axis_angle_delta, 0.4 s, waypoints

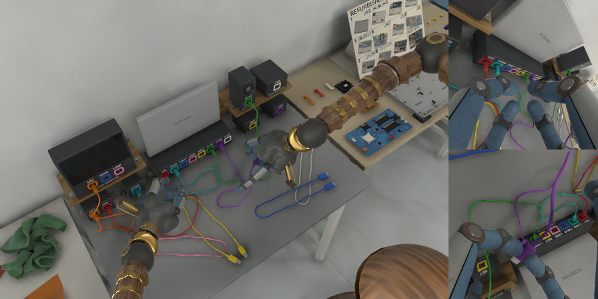R 671 61 140, 51 27 -82, 71 40 58, 11, tips 0 -15 162, 116 0 177, 0 16 162, -116 0 177. L 731 355 171, 70 -62 -34, 38 -8 92, 25, tips 0 22 179, 22 0 179, 0 -22 179, -22 0 179. Base. Camera 87 520 1184, 52 -31 -80, -56 -83 -5

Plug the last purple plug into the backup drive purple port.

right position: 0.3 -3.0 2.0; rotation: 0.49 -0.73 0.47 25.3; gripper: 0.0; thumb: 0.0 1.0 -0.7; index: 0.1 0.0 -0.1; middle: 0.0 -1.6 -1.2; ring: 0.0 0.0 0.0
left position: -1.1 -10.3 1.3; rotation: -0.90 0.29 -0.32 11.3; gripper: 2.5; thumb: 0.0 0.0 0.0; index: 0.0 0.0 0.0; middle: 0.0 0.0 0.0; ring: 0.0 0.0 -0.1
base: 0.0 0.0 0.0
